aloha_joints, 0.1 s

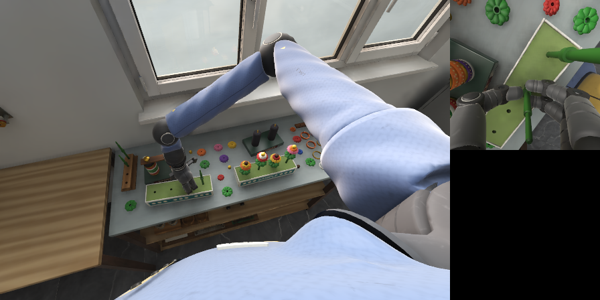R joints 81 12 -116 110 -66 -18 -19, 540 61 821, 0 0 -100, -91 -42 0, 3, tips 0 -15 159, 15 10 159, -15 12 160. Torso joints 849. Base. Head -15 55. Camera 127 -22 1653, 55 -15 -82, -26 -97 0
[1.421, 0.213, -2.031, 1.916, -1.148, -0.307, -0.330, 0.02, 0.000, -0.015, 0.159, 0.015, 0.010, 0.159, -0.015, 0.012, 0.160, 0.849, 0.000, 0.000, 0.000, -0.262, 0.960]

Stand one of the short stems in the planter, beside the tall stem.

[1.413, 0.212, -2.035, 1.908, -1.142, -0.314, -0.338, 0.00, 0.000, -0.013, 0.157, 0.015, 0.009, 0.159, -0.015, 0.008, 0.158, 0.849, 0.000, 0.000, 0.000, -0.260, 0.959]
